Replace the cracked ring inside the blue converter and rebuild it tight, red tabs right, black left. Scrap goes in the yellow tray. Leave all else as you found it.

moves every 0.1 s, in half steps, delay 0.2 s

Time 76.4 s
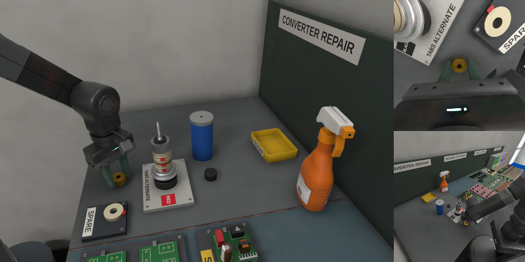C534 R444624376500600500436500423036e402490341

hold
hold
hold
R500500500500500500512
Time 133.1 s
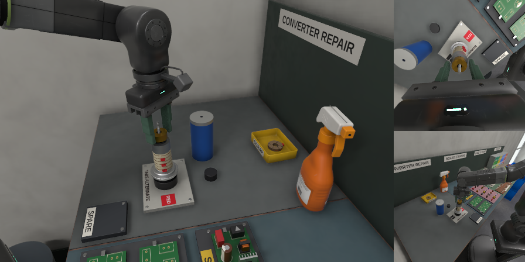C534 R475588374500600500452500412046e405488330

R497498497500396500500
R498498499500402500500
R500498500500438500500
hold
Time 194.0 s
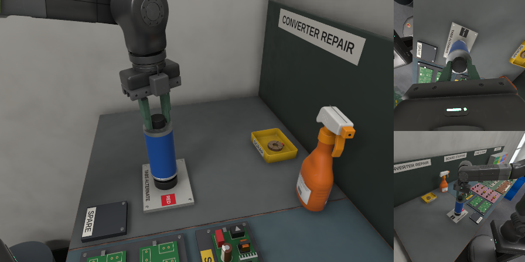C534 R475579374500600500581500559034e402486327

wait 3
R497500497500542500500
R497500497500578500500
R497500497500562500500
R497500497500528500500
hold
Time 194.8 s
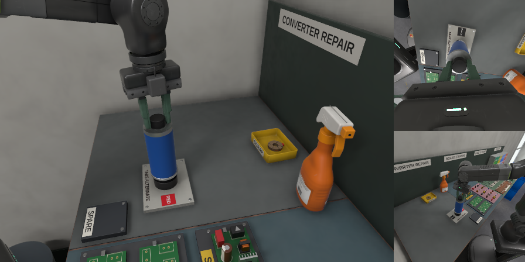C534 R475579374500600500593500535035e402486327

hold
R497498497500544500500
R497498497500578500500
R497498497500562500500
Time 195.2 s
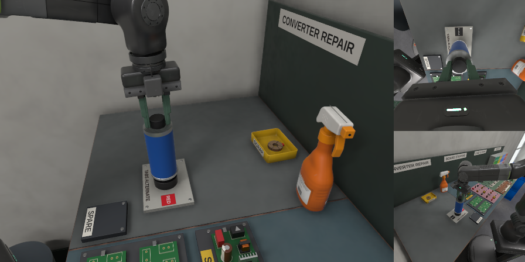C534 R475579374500600500597500525033e402486327

hold
hold
hold
R498498499501506498512
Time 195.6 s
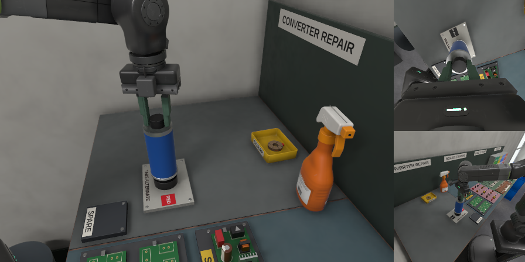C534 R475579374500600500599500489034e402486327

hold
R498498499500504500500
hold
R498500499
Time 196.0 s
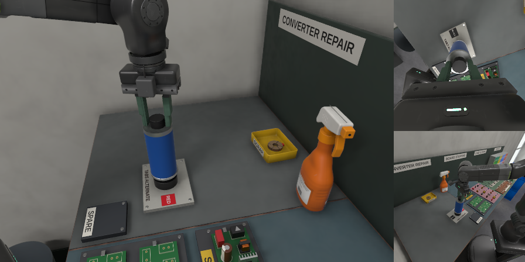C534 R475579374500600500599500487046e402486327

hold
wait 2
R498484499
R498468499
R498450499
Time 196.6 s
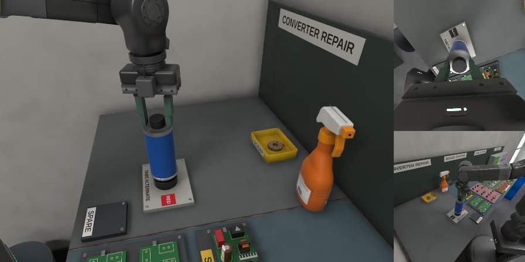C534 R475579374500600500599500486046e402486327

R497440500
R497434500
R498436499
R498448499
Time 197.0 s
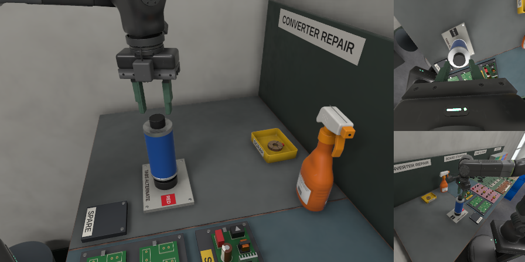C534 R475569374500600500599500486046e400486325

R498464499
R498482499
hold
hold
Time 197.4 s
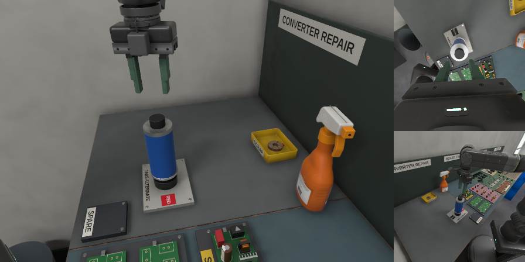C534 R475558374500600500599500486046e398485323

hold
hold
hold
hold
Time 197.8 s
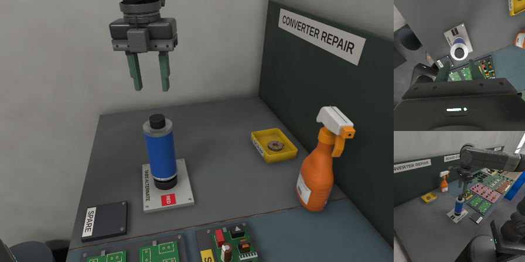C534 R475558374500600500599500486046e398485323

hold
hold
hold
hold
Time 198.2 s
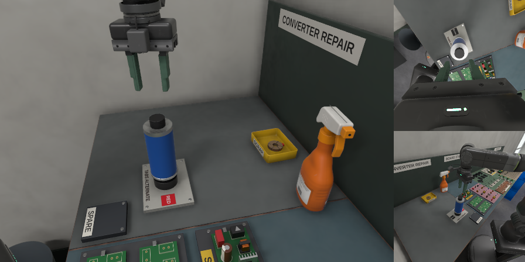C534 R475558374500600500599500486046e398485323

done
